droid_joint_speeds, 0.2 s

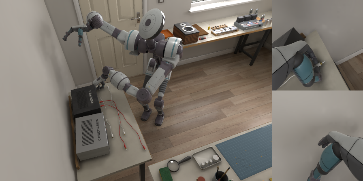R joints 85 108 -11 138 63 -100 129, 493 -535 554, 75 -12 -65, 0 -98 19, 119, tips 21 -14 152, 30 130 154, 6 130 155. L joints 93 -12 -92 101 27 -84 66, 431 -441 -2, 2 -2 -100, -72 70 -3, 2, tips 24 -41 133, 27 -72 135, 9 -55 93. Torso joints 346. Base. Camera 1464 499 1277, -64 -32 -70, -42 91 -4

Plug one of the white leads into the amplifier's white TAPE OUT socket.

[-0.01, 0.00, 0.01, 0.00, 0.00, -0.01, 0.00, 0.00, 0.000, 0.000, 0.000, 0.000, 0.000, 0.000, 0.000, 0.000, 0.000, 0.03, 0.00, 0.05, 0.04, 0.04, -0.05, -0.01, 1.00, 0.000, -0.012, -0.003, 0.001, 0.006, 0.001, 0.000, 0.000, 0.000, 0.000, 0.000, 0.000, 0.00]
